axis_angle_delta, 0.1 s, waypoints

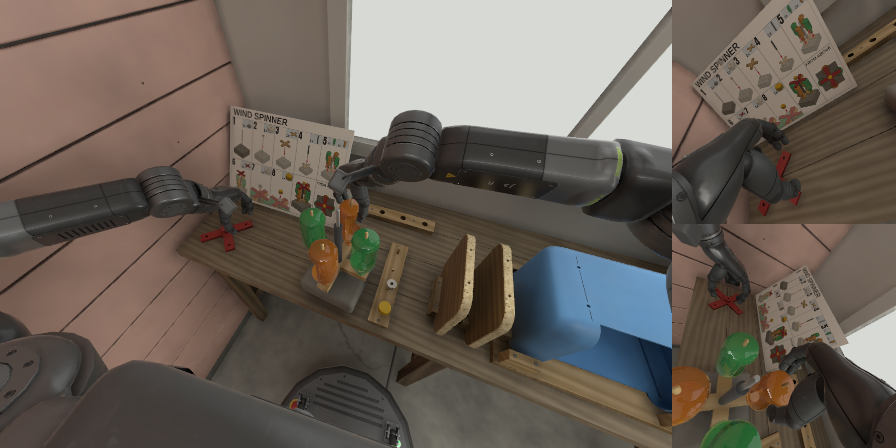R 442 92 986, -1 0 -100, 68 73 -1, 54, tips 15 12 124, 24 81 125, 6 82 125, -10 43 56, -22 42 51. L 411 382 884, 0 0 -100, -100 0 0, 54, tips 15 -14 124, 24 -84 126, 6 -83 125, -10 -40 66, -22 -39 59. Base. Head 16 48. Camera 91 24 1366, 60 18 -78, 27 -96 -1

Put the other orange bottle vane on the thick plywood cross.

right position: 0.0 0.0 0.9; rotation: 0.24 -0.72 0.65 0.7; gripper: 6.8; thumb: 0.0 -0.7 0.0; index: 0.0 0.7 0.0; middle: 0.0 0.6 0.0; ring: 0.0 -0.2 0.5; little: 0.1 -0.3 0.4
left position: 1.3 4.1 -2.1; rotation: 0.01 -0.02 1.00 5.2; gripper: 4.3; thumb: 0.0 -0.3 0.0; index: 0.0 0.8 0.0; middle: 0.0 0.8 0.0; ring: 0.0 0.0 -0.1; little: 0.0 0.0 0.0
base: 0.0 0.0 0.0
head: 0.0 -0.2
